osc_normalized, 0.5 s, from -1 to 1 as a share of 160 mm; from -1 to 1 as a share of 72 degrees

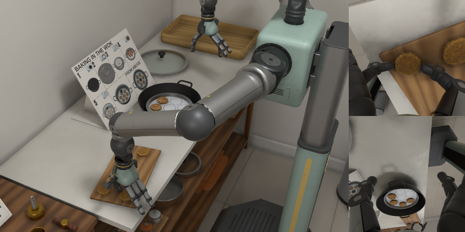R 458 -235 204, -7 10 -99, -100 2 7, 118, tips 0 -69 145, 23 103 129, 0 67 147, -23 103 129. L 413 550 19, -1 0 -100, 97 -25 -1, 45, tips 0 33 130, 23 -100 132, 0 -30 131, -23 -101 130. Base. Camera -202 1440 1150, 35 -72 -59, -89 -45 1

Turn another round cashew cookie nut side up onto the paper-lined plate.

[0.077, 0.683, 0.006, 0.311, 0.187, -0.092, -0.38, 0.000, 0.064, -0.003, 0.000, 0.000, 0.000, 0.000, -0.101, -0.005, 0.000, 0.000, 0.000, -0.001, 0.003, -0.012, 0.000, 0.000, 0.000, 0.40, 0.000, 0.032, 0.022, 0.000, 0.030, 0.023, 0.000, 0.025, -0.016, 0.000, 0.029, 0.028, 0.000, 0.000, 0.000]
